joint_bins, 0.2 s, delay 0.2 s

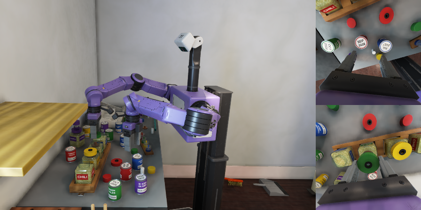R joints 112 -3 62 52 95 99 -151, 587 25 158, 0 1 -100, 21 98 1, 58. L joints 117 60 74 122 -40 -108 -126, 416 205 163, 0 0 -100, -66 -75 0, 70. Torso joints 725. Base. Camera 548 1180 627, -24 -94 -26, -97 24 4

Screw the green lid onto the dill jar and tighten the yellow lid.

123 128 127 129 127 123 131 131 128 128 128 128 128 128 128 189 128 128 128 128
